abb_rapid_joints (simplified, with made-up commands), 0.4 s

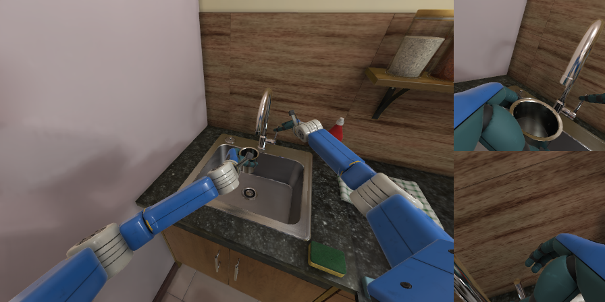R joints 50 45 -31 52 40 -30 92, 845 -390 967, 67 50 -55, 57 -82 -6, 58, tips 15 10 124, 21 83 125, 4 83 125. L joints 49 13 -54 90 -1 -55 124, 637 -179 968, 33 -80 -50, -93 -38 0, 53, tips 15 -12 124, 21 -80 125, 4 -81 125. Torso joints 617. Base. Head -9 38. Camera 141 -14 1419, 77 -12 -62, -15 -99 0
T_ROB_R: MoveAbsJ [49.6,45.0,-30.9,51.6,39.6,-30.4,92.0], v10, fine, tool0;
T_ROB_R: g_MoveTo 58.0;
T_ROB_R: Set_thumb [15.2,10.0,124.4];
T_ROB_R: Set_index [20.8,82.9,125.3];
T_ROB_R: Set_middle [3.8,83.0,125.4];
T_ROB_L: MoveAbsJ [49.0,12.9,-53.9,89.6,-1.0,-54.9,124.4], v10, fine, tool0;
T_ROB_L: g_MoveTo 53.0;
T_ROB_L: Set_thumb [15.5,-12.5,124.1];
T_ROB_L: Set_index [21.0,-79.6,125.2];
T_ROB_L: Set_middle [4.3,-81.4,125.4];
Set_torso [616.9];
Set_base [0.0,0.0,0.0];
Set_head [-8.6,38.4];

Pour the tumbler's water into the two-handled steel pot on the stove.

T_ROB_R: MoveAbsJ [42.2,56.2,-30.1,68.9,41.5,-34.4,94.5], v200, fine, tool0;
T_ROB_R: Set_thumb [15.1,9.9,124.8];
T_ROB_R: Set_index [20.7,83.1,125.3];
T_ROB_R: Set_middle [4.1,82.9,124.7];
T_ROB_L: MoveAbsJ [46.6,17.9,-51.1,106.3,-1.9,-71.0,125.5], v200, fine, tool0;
T_ROB_L: g_MoveTo 38.1;
T_ROB_L: Set_thumb [16.0,-27.4,122.2];
T_ROB_L: Set_index [20.9,-70.5,124.4];
T_ROB_L: Set_middle [4.2,-75.2,124.5];
Set_base [0.0,0.1,0.0];
Set_head [-8.7,38.4];
